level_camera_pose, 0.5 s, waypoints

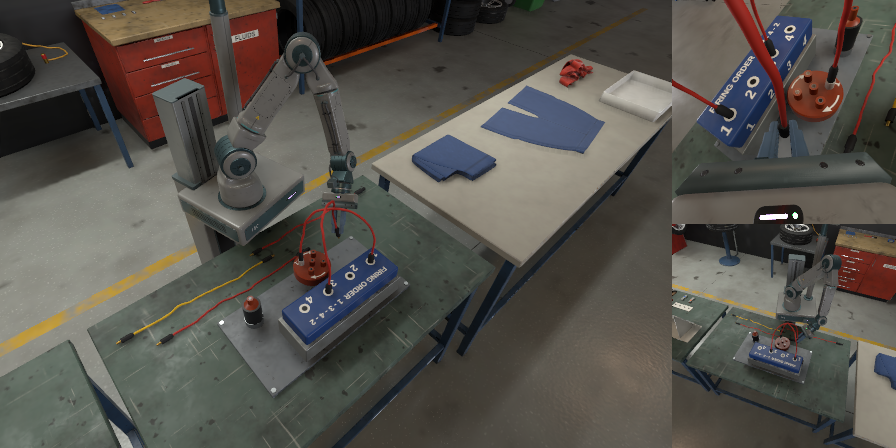R 38 934 888, -6 72 -70, -96 16 25, 14. Base. Camera 1117, 3 71 70, 100 -4 0
R510734472494572430404516525014 B500500500

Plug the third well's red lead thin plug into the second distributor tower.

R491733461477569431405500531000
